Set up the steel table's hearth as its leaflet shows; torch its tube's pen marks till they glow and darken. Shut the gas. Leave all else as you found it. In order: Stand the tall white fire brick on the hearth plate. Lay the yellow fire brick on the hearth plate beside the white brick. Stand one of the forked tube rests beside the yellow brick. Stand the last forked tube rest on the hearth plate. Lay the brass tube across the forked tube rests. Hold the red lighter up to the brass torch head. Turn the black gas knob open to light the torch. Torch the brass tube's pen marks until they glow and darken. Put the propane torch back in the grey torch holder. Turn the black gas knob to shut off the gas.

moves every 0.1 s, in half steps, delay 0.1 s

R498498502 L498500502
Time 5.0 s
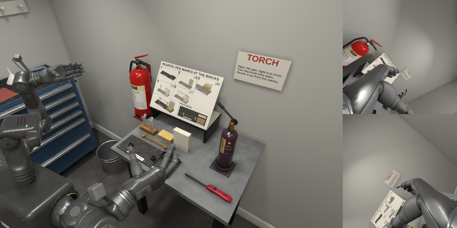C537 R484602347498495600600501502096t515488623i521606624m504606625r487607622l472604602e453671257 L387588451589483457457498410096t515512623i521394624m504394625r487393622l472396602e314671461

R498494500 L498494500
R496486498e504490498 L496484498e498486496
R496472496e505476495 L496470496e495474491
R496460496502500498500e505464491 L495460495502500500500e494464487
R498452496e505454491 L498452496e496456484
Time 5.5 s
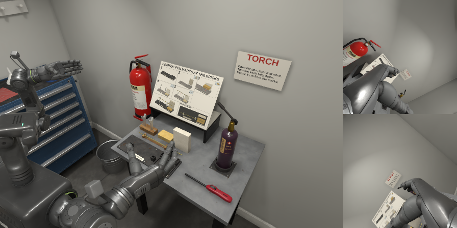C537 R484597346498494600600501502096t515488623i521606624m504606625r487607622l472604602e453668257 L387583450589483457456498410096t515512623i521394624m504394625r487393622l472396602e313668461

R498446500500500500500e507444491 L498446500e496450484
R498452502e505446491 L498452502e496454484
R498454504e503448490 L498456504e496458486
R498456504e503452492 L498458504e496462486
R500456504e503450492 L500458504e494460487
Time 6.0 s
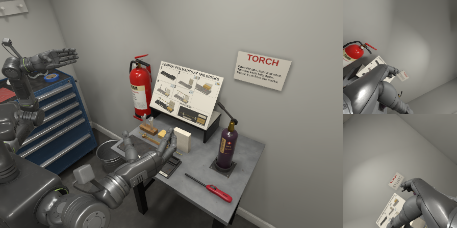C537 R484584346498494600600500502096t515488623i521606624m504606625r487607622l472604602e455654254 L387570449589483457456499410096t515512623i521394624m504394625r487393622l472396602e313655457

R500454504e501448492 L500456504e495458489
R498456504e501452492 L498458504e497460490
R498462504e501458494 L499464506e497466490
R501462506e501458494 L499464506e497466490
R501460506e501454494 L501462506e497462490
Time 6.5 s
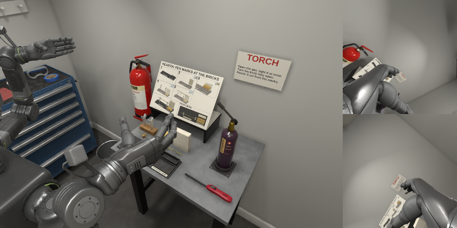C537 R484573346498494600600500502096t515488623i521606624m504606625r487607622l472604602e455641252 L387559449589483457456499410096t515512623i521394624m504394625r487393622l472396602e312644453

R499458506e501452494 L501460506e499460492
R499456506e502450496 L501458506e499460492
R499458506498500500500e502452496 L499460506e499462492
R501456506e499450494 L499458506498500500500e499460494
R501458506e497454494 L499460506e499462494
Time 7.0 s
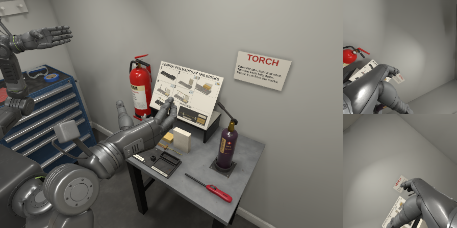C537 R484562347498495600600501502096t515488623i521606624m504606625r487607622l472604602e456628251 L387548450589483457456498410096t515512623i521394624m504394625r487393622l472396602e311633451

R500468504e495462493 L501470506e497470494
R498480504e493474493 L501482506e498482496
R498490504
hold
hold
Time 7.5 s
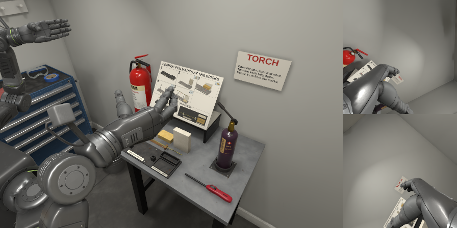C537 R484556347498495600600501502096t515488623i521606624m504606625r487607622l472604602e455620249 L387543450589483457456498410096t515512623i521394624m504394625r487393622l472396602e311626450

hold
hold
hold
B504493494
B510480485
B517466475
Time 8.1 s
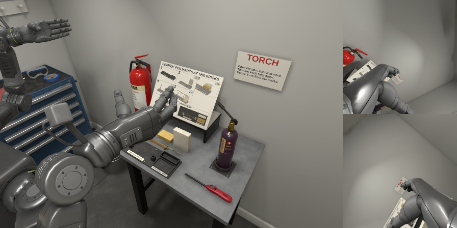C537 R485555346499495600600500501096t515488623i521606624m504606625r487607622l472604602e455620249 L389542450588483456455498411096t515512623i521394624m504394625r487393622l472396602e313626450

B521456468
B524450464
B524450464
B522454467
B518463472
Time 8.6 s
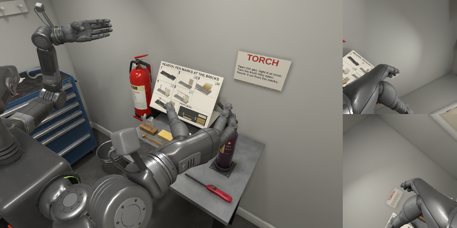C537 R515557330511495599599501489096t515488623i521606624m504606625r487607622l472604602e469620239 L433543445582484446445497417096t515512623i521394624m504394625r487393622l472396602e352626455

B512476481
B505490492
hold
hold
hold
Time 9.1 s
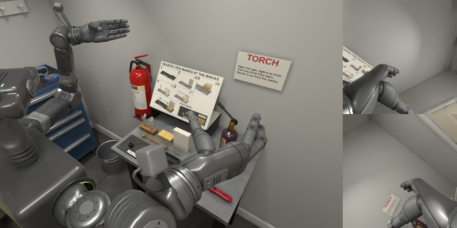C537 R522556324516495599599500484096t515488623i521606624m504606625r487607622l472604602e476619233 L445543443580483442441498419096t515512623i521394624m504394625r487393622l472396602e370627456

hold
hold
hold
hold
hold
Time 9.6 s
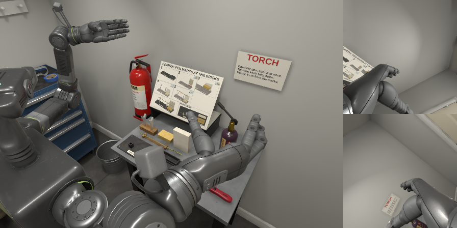C537 R523556323516495599599501484096t515488623i521606624m504606625r487607622l472604602e476620233 L446543442580484442441498419096t515512623i521394624m504394625r487393622l472396602e370626456

hold
hold
Rr500499500 L502500502
Ri501500500m501500500r500482501l500495503
Ri502500500r501452490l503467506
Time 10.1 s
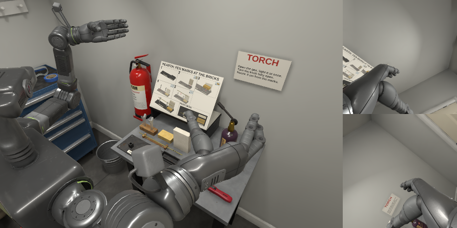C537 R522556323516495599599501484096t515488623i521606624m504606625r487605622l472604602e476620233 L446543442580483442441498419096t515512623i521394624m504394625r487393622l472396602e370626456

Ri502500500m502500500r502438461l507440489
Rr502458450l507444459
Rr501484463l502473455
Rr501499482l501496474
Rl500501493
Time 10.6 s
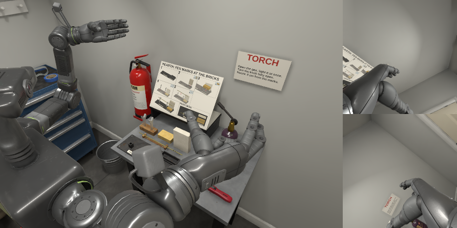C537 R522556323516495599599501484096t515488623i523606624m506606625r490540572l478538566e476620233 L446543442580483442441498419096t515512623i521394624m504394625r487393622l472396602e371626456

Rr500500498l501500498
Rr500500498 Lr500501500
Rr500500498l501500498 Li501500500m501500500r500518501l500505503
Rl500500498 Li502500500r501547490l503533506
Rl500500498 Li502500500m502500500r502562461l507560489
Lr502542450l507556459
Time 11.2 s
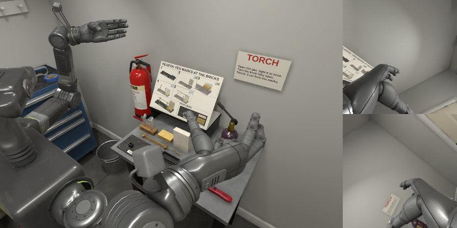C537 R522556323516495599599501484096t515488623i523606624m506606625r490540567l479539561e476620233 L446543442580483442441498419096t515512623i522395624m505394625r488417621l473407608e371626456

Lr501516459l502527455
Ll501505474
Ll500499493
Lr501500498l501500498
R499498508502498502500 Ll501500498
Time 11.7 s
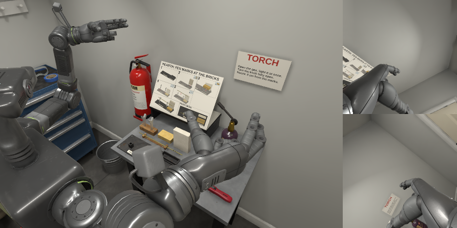C537 R522556323516495599599501484096t515488623i523606624m506606625r490540566l479539560e476620233 L446543442580483442441498419096t515512623i523394624m506394625r489460568l478462564e371626456

R496500519505492507500 Ll501500498
R492504535510482517500e517496506 Ll500500498
R490504554517470526500e525494509
R484506568525462537500e530490513
R479506579530454551500e538488518 Ll500499499
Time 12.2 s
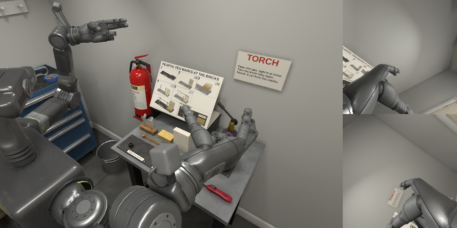C537 R520556330504488599599513498096t515488623i523606624m506606625r490540566l479539560e479619234 L446543442580483442441498419096t515512623i523394624m506394625r491460567l479462561e370626456

R476506585532448565500e551490524
R476506589533444579500e558490529
R478508589535442593500e559490535
R484506588533442607500e561492539
R492510590530442621500
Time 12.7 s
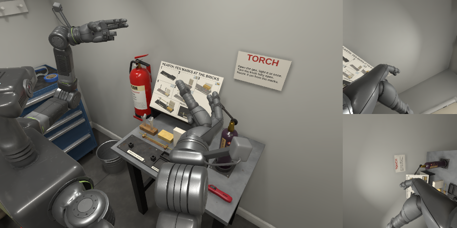C537 R514557351479450584561561551096t515488623i523606624m506606625r490540566l479539560e492616241 L446543442580483442441498419096t515512623i523394624m506394625r491460566l479461560e370626456

R505518590526446632500
R515530593519450641500
R525546594511452646500
R532564597504456651500
R532584601496464652500
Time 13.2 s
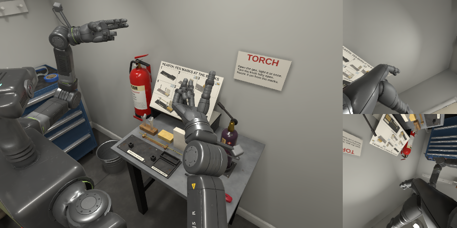C537 R518563375525432568446549569096t515488623i523606624m506606625r490540566l479539560e510616255 L446543442580483442441498419096t515512623i523394624m506394625r491460566l479461560e371626456

R524604600489470648500
R513620595483476643500
R500632587478482638500
R487636576475490626500 L496498500
R475636561471494612500e522520554
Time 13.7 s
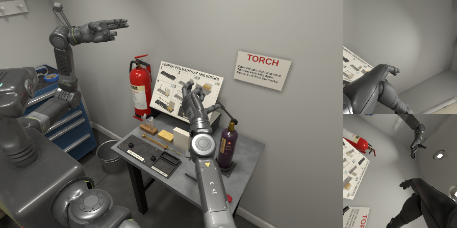C537 R526596401555506583429451551096t515488623i523606624m506606625r490540566l479539560e522621274 L446543443580483442441498419096t515512623i523394624m506394625r491460566l479461560e371626456

R465624548471496598500e518516546
R462610537472500586500e515516539
R461594527474502570500e512518533
R464576516478504555500e507516529
R473552509484504536500
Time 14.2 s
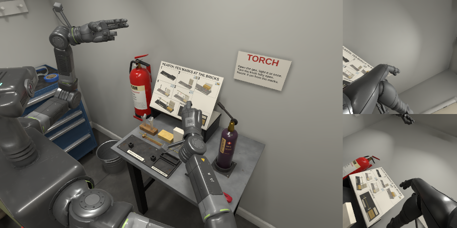C537 R516631414520564574487427567096t515488623i523606624m506606625r490540566l479539560e527626286 L446543443580483442441498419096t515512623i523394624m506394625r491460566l479461560e371626456

R482528504490502521500
R490510501495500509500
hold
hold
hold
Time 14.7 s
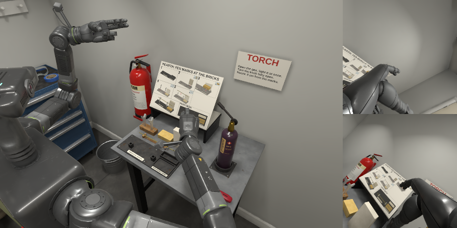C537 R512639415508573568502432573096t515488623i523606624m506606625r490540566l479539560e528628289 L446543443580483442441498419096t515512623i523394624m506394625r491460566l479461560e371626456

hold
R498496498
hold
R496496498
hold
R498496498
hold
R498502504498502502500t500504501i500493501m500496500 L498508498502500502500t500496501i500507501m500504500
R498514520491506511500t500510501i500487501m500490500 L500532500509498507500t500490501i500513501m500510500
R497528541484510520500t500511501i500486501m500488500 L502558504516498512500t500489501i500514501m500512500
R497538557477516529500t500513500i501489500m500488500 L503582506522498516500t500488500i501504500m500512500
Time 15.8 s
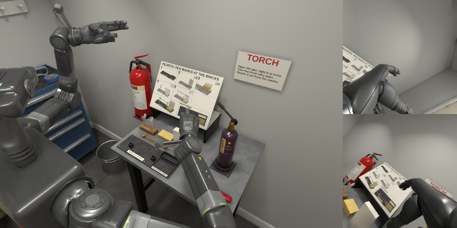C537 R512641417507575566506434575092t515493624i523598625m506602625r490540566l479539560e529629292 L446546443581487442441499419092t515507624i523402626m506399625r491460566l479461560e369628456

R496546565474518533500t500512500i501489500m500488500 L505596507524496517500t500495500i501503500m500505500
R496548569472518534500t500512500i500496500m500488500 L505600505526496519500i501500500m500501500
R498548567472518534500t500506500i500496500m500495500 L506598503529496521500t500489501i499507500m500505500r500500498l500500499
R498548565472520536500t499500500i499500500 L506600501529496521500t500499500i500499500m500501500r499500500l501500500
R500548564472520536500t500506500i500495500m500497500r500500499l500500499e487502592 L508600501527496521500t500492500i499503500m500504500r500500499l500500499
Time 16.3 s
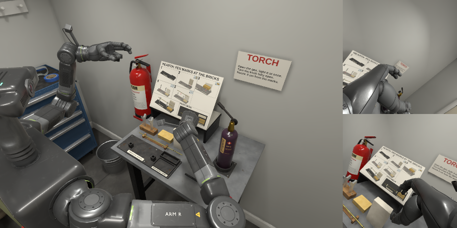C537 R511654433490588546535460585058t515511624i524584626m506583625r490540566l479539560e530633315 L449572445582513445444508418070t515496625i524410626m506409625r491460566l479461559e361639455

R500548564472518534500t500501500i500499500m500499500r500500499e482500589 L508598501527496521500t500504500i500499500m500499500r500500501l500500501
R499546561473518531500t500505500i500498500m500497500e478502585 L508600501527496521500t500503500
R498540551479516525500t500499500m500499500r500500501 L508602501527496521500
R498526534486510518500 L508598501526496519500
R500510514493506509500 L510596499526496519500
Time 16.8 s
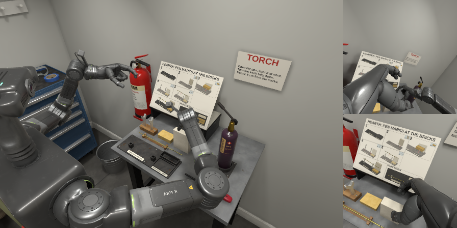C537 R510667449469591526556495583052t515514624i524581626m506581625r490540566l479539559e525634338 L451602446579542455445518419069t515495625i523411626m506411625r490460566l479461560e351649451

L510600497527496521500
L510600499527496521500
L512600501527496521500
L512600501527496521500
L510602501526494519500
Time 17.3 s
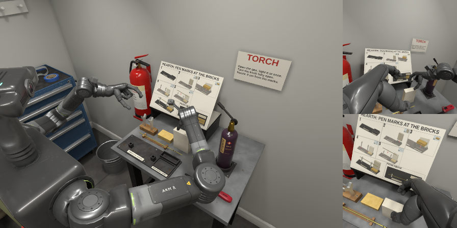C537 R510669451466591524558500581054t515512624i523581626m506581625r490540566l479539559e524634341 L454630447570565471443527422069t515495625i523411626m506410625r490460566l479461560e345657447

L510600501526494519500
L512602499529496521500
L512600499529496521500
L510594499524496519500
L508580499520496516500
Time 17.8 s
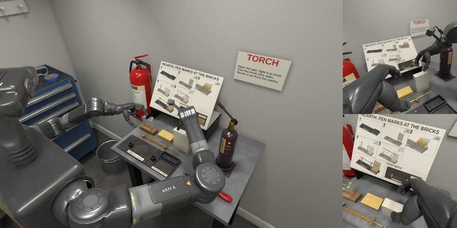C537 R510669451466591524558500581054t515512624i523581626m506581625r490540566l479539559e524634341 L456659449557582493441536428069t515495625i523411626m506410625r490460566l479461560e344665442

L506556499515498510500e503514488
L502526498
L498504498
R498500498
hold
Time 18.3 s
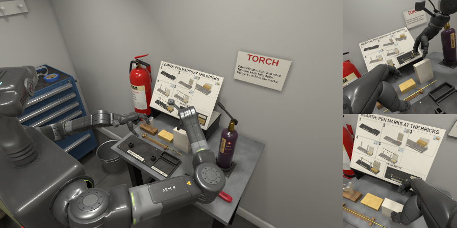C537 R510669451466591524558500581054t515512624i523581626m506581625r490540566l479539559e524634341 L458672449550586504438539431069t515495625i523411626m506410625r490460566l479461560e345669439

hold
hold
L500496498
L498494498
L498496498
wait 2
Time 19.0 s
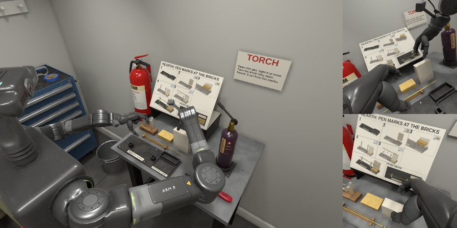C537 R510669451466591524558500581054t515512624i523581626m506581625r490540566l479539559e524634341 L457672449550586504439538431069t515495625i523411626m506410625r490460566l479461560e345669439

R500530498
R500564498
R500574498 L500498498
R500560498502500500500
R498534498
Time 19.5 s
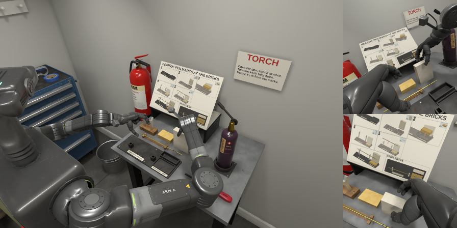C537 R511682451466591524558500581054t515512624i523581626m506581625r490540566l479539559e523639341 L458672449550586504439538431069t515495625i523411626m506410625r490460566l479461560e345669439

R498510498
hold
hold
Rt500503500i500497500m500497500
Rt500508500i500492500m500491500
Rt500512500i500488500m500488500
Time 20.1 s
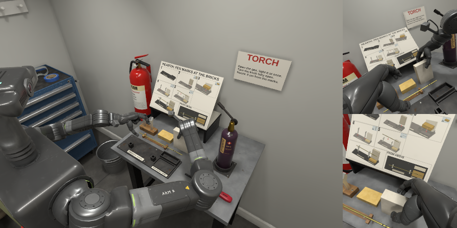C537 R511684451466591525558499581053t515513624i523580626m506581625r490540566l479539559e522641340 L457672449550586504439538431069t515495625i523411626m506410625r490460566l479461560e345669439

Rt500511500i500487500m500488500
Rt500510500i500494500m500495500
Rt500503500i500499500m500499500
Rt500500499i500496499m500498499
Rt501512496i499489497m500491497r500500499l500500499
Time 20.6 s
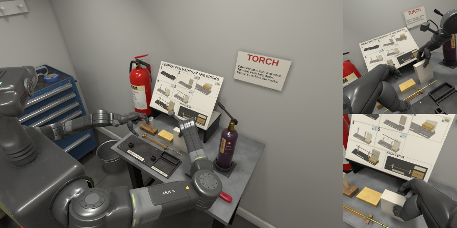C537 R511684451466591525558499581028t515526625i524568626m506569626r490540566l479539559e522641340 L458672449550586504439538431069t515495625i523411626m506410625r490460566l479461560e345669439

Rt503526491i498483495m500485494r500500497l501500497
Rt504535486i497481494m499483493
R498496496r500500497l501501497
R498482496t504536486i498482494r500500497
R498466496t504535486r500500497l500500498
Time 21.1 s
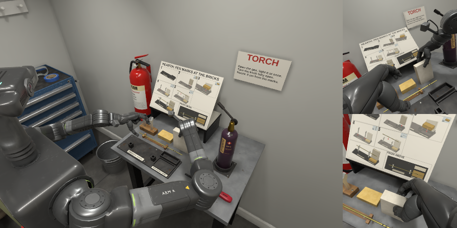C537 R510684451466591525558499581024t515527624i523565625m506566625r490540563l479539556e522641340 L457672449550586504439538431069t515495625i523411626m506410625r490460566l479461560e345669439

R488446485504500498500t504532487i498482494r500500497l500500498
R474440467505498495500t504529490i498485495m500487495l500501498e517474474
R455458443507498493500t504525492i498486496m500488496r500501497l500501498e519484457
R443482428507500491500t503523492i498487496m500489496l500501498e516502446
R436498421509500489500t503521493i498488496m500490496e512512444
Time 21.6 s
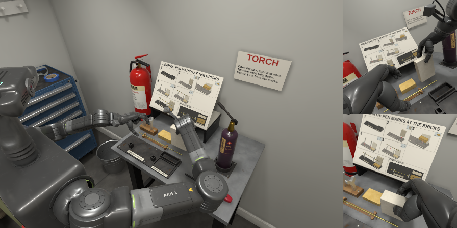C537 R505674445469591528558495582024t514526624i524565626m506566625r490540559l479540553e526637334 L458672449550586503439538431069t515495625i523411626m506410625r490460566l479461560e345669439

R437498425509500489500t502519495i499489497m500491497r500501499l500501499e508514451
R446500436507500491500e505512461
R458498449505498493500t503522494r499501499e503508471
R477496473504498496500m500491496r499501499e500504486
R491498491t503520494e500500496
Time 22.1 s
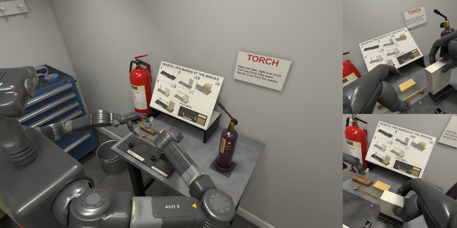C537 R491674427477591534557484581025t515526624i524565626m506566626r490542557l478542551e528641322 L458672449550586504439538431069t515495625i523411626m506410625r490460566l479461560e345669439

Rr500501499
hold
hold
Rt502522493i498489496
R500498498500502498500t503523493i498488496m499490496
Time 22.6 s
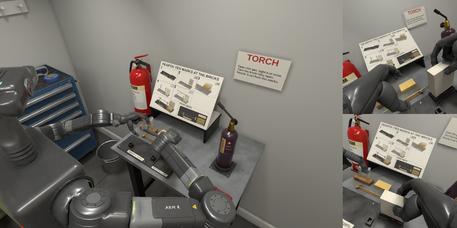C537 R490675426478591534556483581025t515526624i524565626m506566625r490543556l478542551e528641321 L458672449550586503439538431069t515495625i523411626m506410625r490460566l479461560e345669439

R500508500500504496500
R496510502t503525492i498487496
R494504499500502498500m500489495
R496498500498502500500
R502498504495500507500
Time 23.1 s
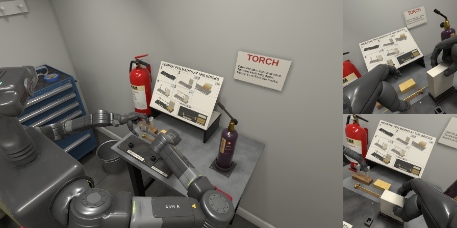C537 R490677426480592534558483580025t515526624i523565626m506566625r490543556l478542551e527642323 L458672449550586503439538431069t515495625i523411626m506410625r490460566l479461560e345669439

R511498509493500511500
R515500510491500513500
R513500511489500513500
R513498509491500511500
R511506507493500509500
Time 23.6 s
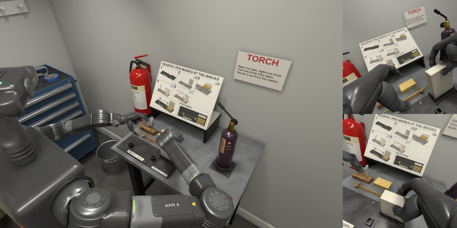C537 R492678429471592528559494580025t515526624i523565625m506565625r490543556l478542551e527641324 L458672449550586504439538431069t515495625i523411626m506410625r490460566l479461560e345669439

R506520503
R502522500
hold
hold
Ri499488496m499490496
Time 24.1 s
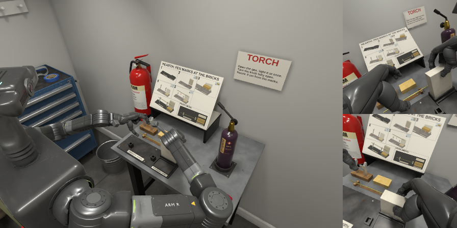C537 R494682430467591525559499581025t515526624i523565625m506565625r490543556l478542551e527642325 L458672449550586504439538431069t515495625i523411626m506410625r490460566l479461560e345669439

hold
R500498498t501513497i499494498m500495498
Rt500499500i499500500m501500500
Ri500501500m500501500
Rt500498500i500501500m500501500
R498498498t500499500i500502500m500502500
Rt500498500i500502500m500502500
Rt500493500i500508500m500508500r500500503l501498502
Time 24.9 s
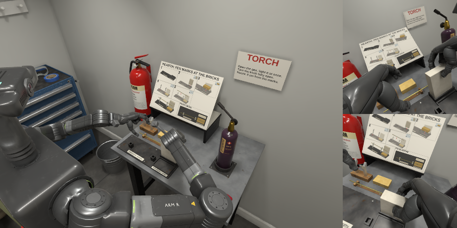C537 R494682430468591525559499581030t515523625i523568626m506568626r490543556l478542551e527642325 L458672449550586504439538431069t515495625i523411626m506410625r490460566l479461560e345669439

Rt500493500i500509500m500508500r500499504l501497503
Rr500498507l500498505
Rm500503500
Rr500500503l500499503
Rr500500502l501500502
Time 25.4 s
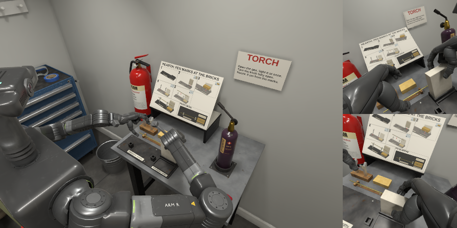C537 R494682430468591525559499581046t515516625i523578626m506577626r490541563l478539556e527642325 L458672449550586504439538431069t515495625i523411626m506410625r490460566l479461560e345669439

R500484496r500500502l501500502 L509506505498498504500
R503462494 L526520519497494508500
R512450482504492496500r500500502l500500501e513468476 L546534535496492515500
R524458465511478491500l500500501 L562544547492490519500
R530474450517466488500 L570552550490488521500
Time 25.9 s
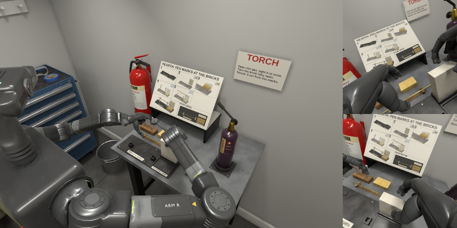C537 R496675427469591525555496583047t515516625i523578626m506578626r490541566l479539559e528638323 L464678455543590503439531427069t515495625i523411626m506410625r490460566l479461560e352669440

R531492442518460486500 L573554552492488521500
R529504440520458486500 L566548547494488521500
R529510442520458486500 L553538540494490517500
R528508446518460486500 L533526526495494511500
R525504455516464486500 L512510513498496504500
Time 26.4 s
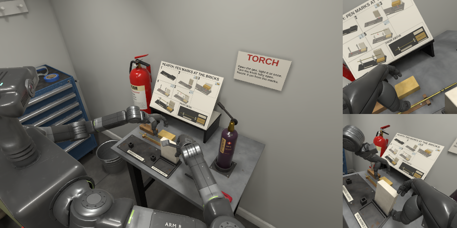C537 R505675412470591530520475595047t515516625i523578626m506578626r490541566l479539559e529633300 L481691467525597499442514420069t515495625i523411626m506410625r490460566l479461560e376667440

R523506457516468486500
R521506457517468488500e487514457
R525506455517466488500e485524461
R523506455515466488500e486522469
R520504461515470488500
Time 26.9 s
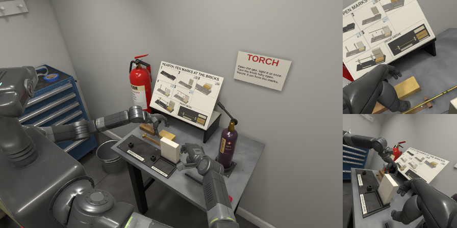C537 R512677401471589535488460591047t515516625i523578626m506578626r490541566l479539559e526634287 L482692468524597499443513419069t515495625i523411626m506410625r490460566l479461560e379666439

R511502473511478491500
R501500488
hold
hold
hold
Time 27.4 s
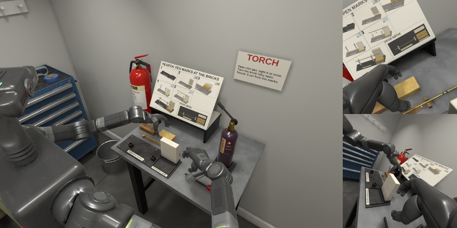C537 R515677396471588537474456586047t515516625i523578626m506578626r490541566l479539559e525636283 L482692468524597499443513419069t515495625i523411626m506410625r490460566l479461560e379666439

hold
Lt501494500i497493500m498491500
Lt502482500i497498501m498486500
Li498499501m498487500
Li499498501m499492500
Li500495500m500496500
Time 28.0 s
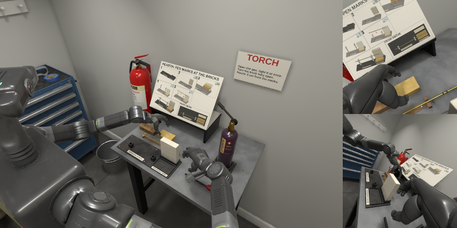C537 R515677396471588537474456586047t515516625i523578626m506578626r490541566l479539559e525636283 L482692468524597499443513419062t517480625i521408627m504396626r490460566l479461560e379666439

Lt500499500i500493499
Li500492498
Li500492498
hold
hold
